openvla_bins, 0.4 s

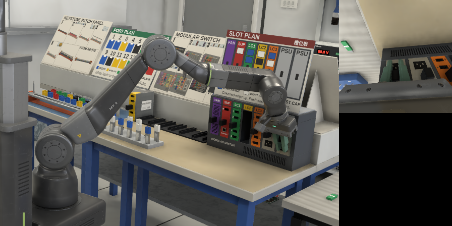R 373 113 1711, 24 80 54, -74 -21 64, 14. Base. Camera 574, 7 -97 -24

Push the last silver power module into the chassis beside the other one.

127 129 126 126 128 130 65 128 128 128
